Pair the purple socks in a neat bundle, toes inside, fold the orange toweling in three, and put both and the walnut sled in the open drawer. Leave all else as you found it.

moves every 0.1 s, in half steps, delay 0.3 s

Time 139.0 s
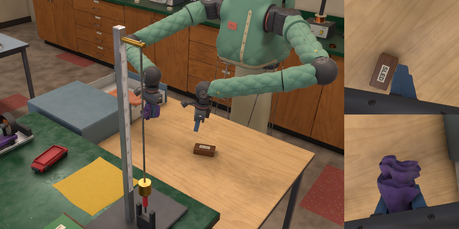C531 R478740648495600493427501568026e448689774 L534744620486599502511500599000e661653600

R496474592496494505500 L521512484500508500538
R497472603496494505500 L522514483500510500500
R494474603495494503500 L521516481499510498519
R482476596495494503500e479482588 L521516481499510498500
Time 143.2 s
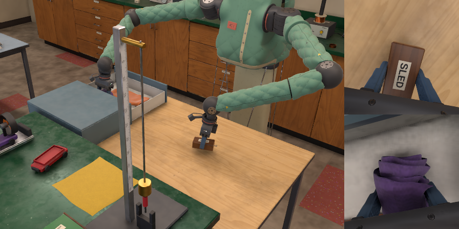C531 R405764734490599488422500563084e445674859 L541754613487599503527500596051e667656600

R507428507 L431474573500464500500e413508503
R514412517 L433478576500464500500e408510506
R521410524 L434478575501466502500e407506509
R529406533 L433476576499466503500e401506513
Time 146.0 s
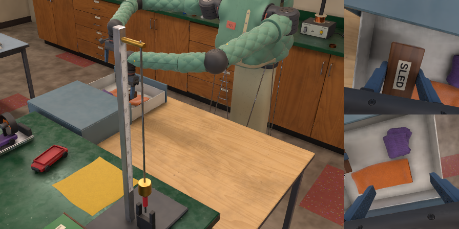C531 R420715753490599488422500563104e452651883 L444749704491599489422500563051e558669651

L502536496
L503518498
hold
hold
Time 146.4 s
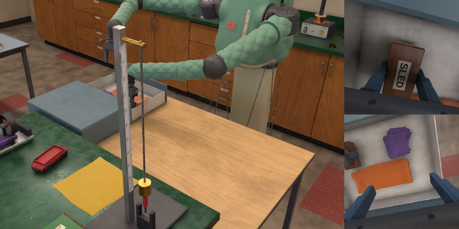C531 R420715753490599488422500563104e452652883 L443763703491599489423500563051e558675653

hold
hold
hold
hold
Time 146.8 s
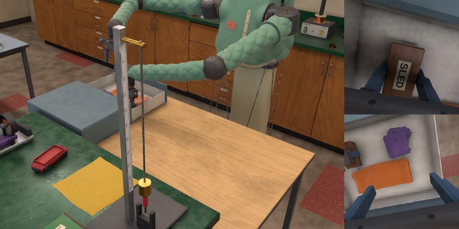C531 R420715753490599488422500563104e452652883 L443763703491599489423500563051e558676654

R504494499
hold
hold
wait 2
L503508501500500500525
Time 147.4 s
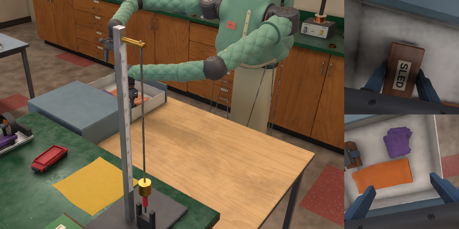C531 R420715753490599488422500563104e452652883 L443763703491599489423500563051e558676654

L503506501
L504500499
L505468504
L511428509
L519412518502500499500e494462494
L529416529e493466497
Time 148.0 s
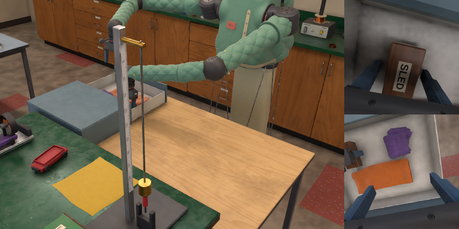C531 R420716753491599488422500563104e452652883 L443761703491599489423500563076e558675653

L534416544504500495500e494468499
R502498499 L543420553506500494500e493474500
L545418557507500493500e496472498
L548418557508500494500
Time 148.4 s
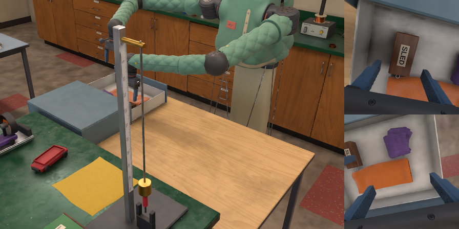C531 R420715753490599488422500563104e452651883 L448743709493599491423500563076e559666649

L548418557508500494500
L548418557506500494500
L549418559506500494500e486476512
L545424557507500493500e488476511
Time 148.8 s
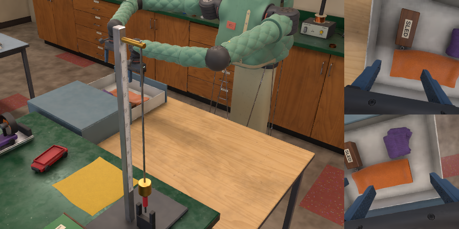C531 R420715753490599488422500563104e452652883 L459724723497600496423500563076e560659646

L528452534
L513482513
hold
L502498499
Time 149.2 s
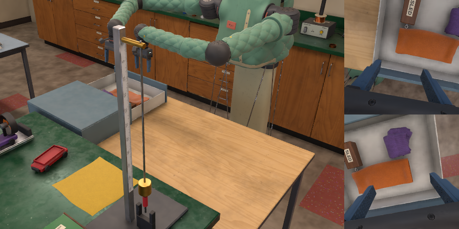C531 R420715753490599488422500563104e452652883 L466712732500600499423500563076e559653646

hold
hold
hold
hold
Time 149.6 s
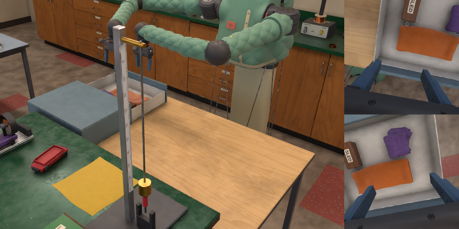C531 R420715753490599488422500563104e452652883 L466712732501600500423501563076e559653646

hold
hold
hold
hold
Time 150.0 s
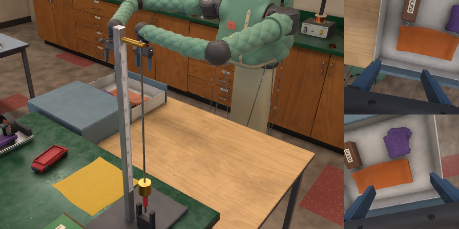C531 R420715753490599488422500563104e452652883 L466712732501600500423501563076e559653646

hold
hold
hold
hold
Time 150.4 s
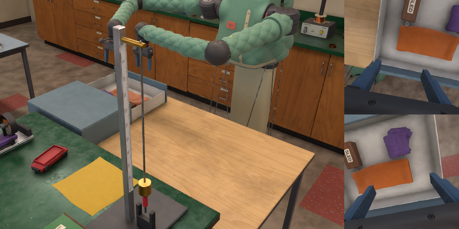C531 R420715753490599488422500563104e452652883 L466712732501600500423501563076e559653646

hold
hold
hold
hold
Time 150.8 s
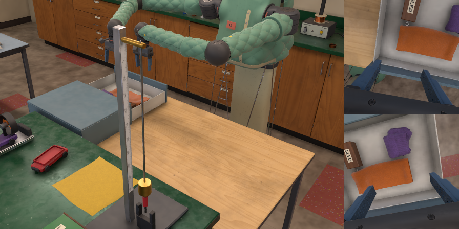C531 R420715753490599488422500563104e452652883 L466712732501600500423501563076e559653646

done
